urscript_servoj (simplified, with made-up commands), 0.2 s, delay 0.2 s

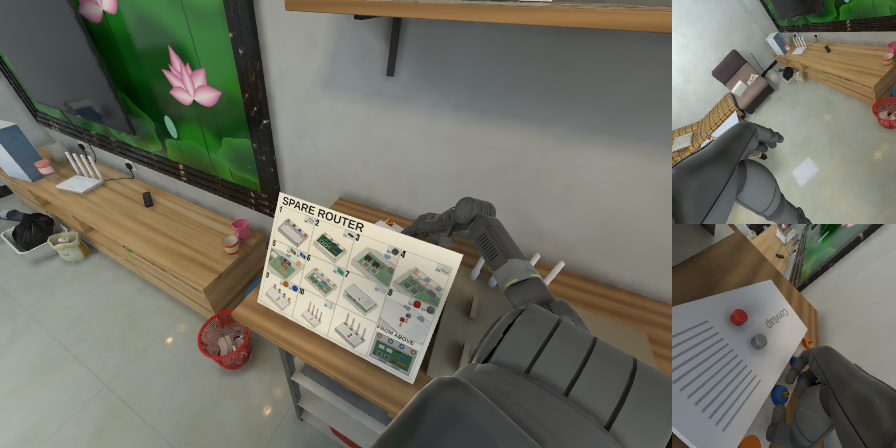R joints -7 48 33 76 64 -63 -49, 356 -648 32, 3 -17 -99, 99 17 0, 17, tips 18 25 107, 17 70 107, 7 45 63, -10 43 56, -22 42 51. L joints 55 111 -18 125 101 -81 36, 296 417 426, 0 0 -100, -98 -17 0, 96, tips 15 12 123, 21 -106 124, 4 -106 125, -13 -107 122, -28 -104 102. Torso joints 319. Base. Head -39 40. Camera 66 -55 638, 58 -48 -66, -63 -77 1
right: servoj([-0.1229, 0.8429, 0.5678, 1.3260, 1.1239, -1.1018, -0.8520])
right: rq_move(209)
right: set_thumb([0.018, 0.025, 0.107])
right: set_index([0.017, 0.070, 0.107])
right: set_middle([0.007, 0.045, 0.063])
right: set_ring([-0.010, 0.043, 0.056])
right: set_little([-0.022, 0.042, 0.051])
left: servoj([0.9521, 1.9449, -0.3201, 2.1778, 1.7695, -1.4078, 0.6211])
left: rq_move(0)
left: set_thumb([0.015, 0.012, 0.123])
left: set_index([0.021, -0.106, 0.124])
left: set_middle([0.004, -0.106, 0.125])
left: set_ring([-0.013, -0.107, 0.122])
left: set_little([-0.028, -0.104, 0.102])
set_torso([0.319])
set_base([0.000, 0.000, 0.0000])
set_head([-0.6864, 0.7004])

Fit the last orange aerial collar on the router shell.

right: servoj([-0.3118, 0.8247, 0.7771, 1.5811, 1.1080, -1.2158, -0.6937])
right: rq_move(214)
right: set_thumb([0.017, 0.026, 0.107])
right: set_index([0.017, 0.069, 0.108])
right: set_middle([0.007, 0.044, 0.072])
right: set_ring([-0.010, 0.040, 0.062])
right: set_little([-0.021, 0.039, 0.056])
left: servoj([0.9566, 1.9475, -0.3235, 2.1792, 1.7714, -1.4069, 0.6202])
